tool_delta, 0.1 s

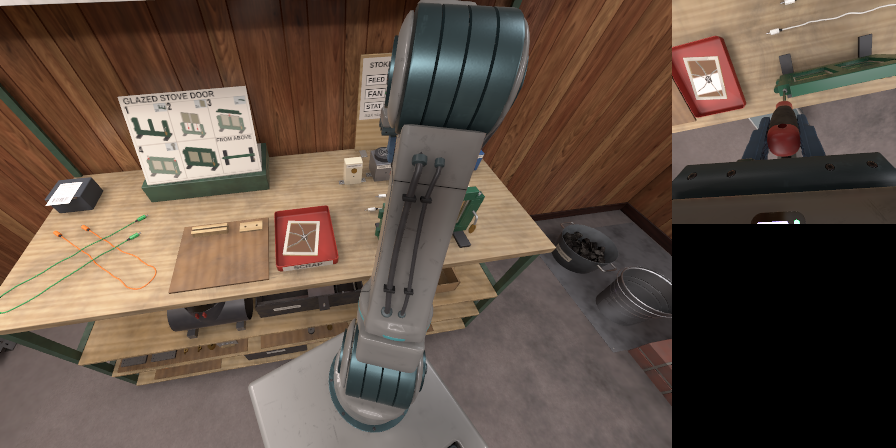R 158 423 579, 0 100 -1, 100 0 4, 31. Base. Head -28 50. Camera 777, 0 77 64, 100 0 0

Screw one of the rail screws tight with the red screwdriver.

R499500497500500448490 B500500500
